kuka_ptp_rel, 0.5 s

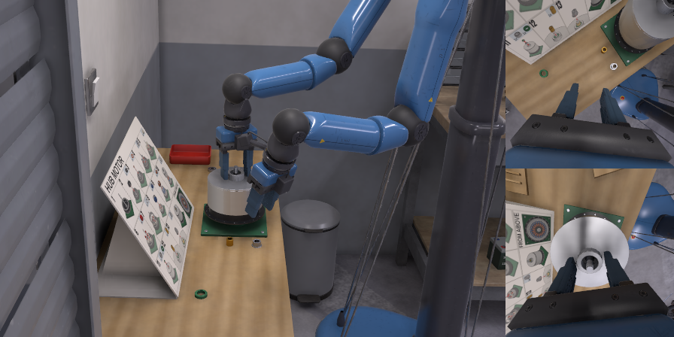R joints -36 32 57 0 -89 -76, 518 101 144, -1 0 -100, -93 -36 0, 52. L joints 29 4 101 20 -99 109, 464 345 173, 24 -25 -94, -72 -69 0, 42. Torso joints 832. Base. Camera 523 1634 838, -3 -91 -41, -100 2 3

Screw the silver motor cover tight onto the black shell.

R: PTP_REL {A1 -0.12, A2 -0.22, A3 0.03, A4 -0.35, A5 0.31, A6 -49.24}
